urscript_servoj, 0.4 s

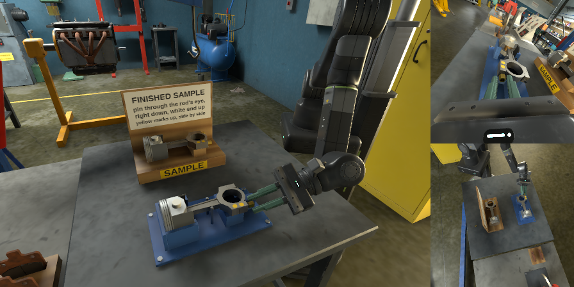R joints -83 59 93 -104 60 -57, 309 594 55, 89 31 -34, 44 -78 45, 20. Torso joints 418. Base. Camera 349 1003 465, 12 -85 -52, -99 -14 1
servoj([-1.4412, 1.0295, 1.6185, -1.8209, 1.0473, -1.0006])
rq_move(209)
set_torso([0.418])
set_base([0.000, 0.000, 0.0000])

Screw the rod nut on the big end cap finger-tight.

servoj([-1.4958, 1.1373, 1.5061, -1.7043, 1.3037, -1.6317])
rq_move(234)
set_base([0.000, 0.000, 0.0001])
